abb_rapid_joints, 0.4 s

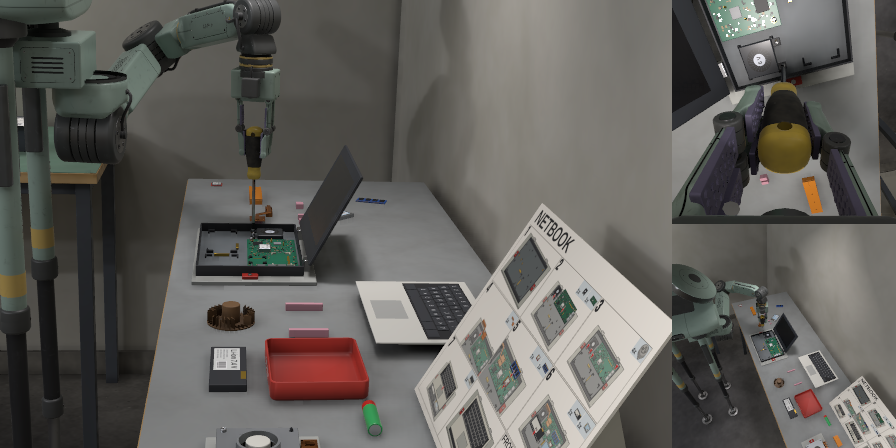R joints -81 106 58 129 -123 -103 48, 524 58 186, 0 0 -100, -97 26 0, 31. Torso joints 598. Base. Camera 486 -1881 592, 10 96 -28, 99 -9 4
MoveAbsJ [-80.9,105.8,58.2,129.1,-123.3,-102.7,48.2], vmax, fine, tool0;
g_MoveTo 30.8;
Set_torso [598.2];
Set_base [0.0,0.0,0.0];

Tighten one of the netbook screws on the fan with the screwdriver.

MoveAbsJ [-80.4,106.0,58.6,129.3,-122.8,-102.5,97.2], vmax, fine, tool0;
g_MoveTo 21.3;
Set_base [0.0,0.1,0.0];
